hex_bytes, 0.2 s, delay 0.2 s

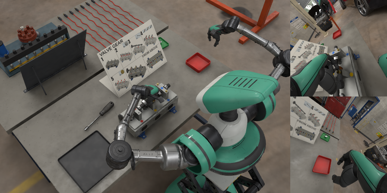R 364 1153 1265, 0 100 0, -43 1 90, 22, tips 15 21 124, 16 72 125, 6 44 74, -10 40 66, -21 39 60. L 17 1248 916, -1 100 -1, -48 -1 -88, 7, tips 18 -31 107, 18 -63 108, 7 -43 74, -10 -41 65, -21 -40 59. Base. Camera 1404, -1 80 61, 100 2 0

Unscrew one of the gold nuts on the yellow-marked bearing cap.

800800800800800800C478008008008008008008008008008008008008008008008067EE8037F57F8D5AFA280B7D5806807832801800800800800800800800800800800800800
